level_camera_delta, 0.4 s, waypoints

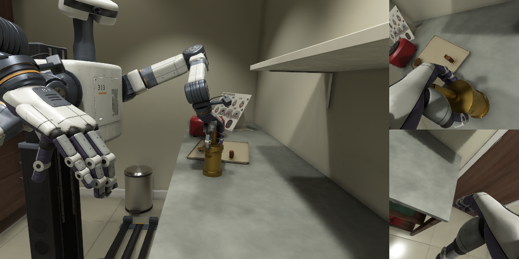R -175 147 345, 0 100 0, 98 0 -20, 96, tips 15 -12 123, 21 106 124, 4 106 125, -13 107 122, -28 104 102. L 79 227 904, 0 100 0, -54 0 -84, 67, tips 15 -6 124, 24 -88 126, 6 -88 125, -10 -41 63, -21 -39 57. Base. Camera 1147, 1 19 98, 100 -3 0

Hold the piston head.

R501500500 L501507501500559500485t502469496i499516499m500516498r500500496l500500497 B500500499
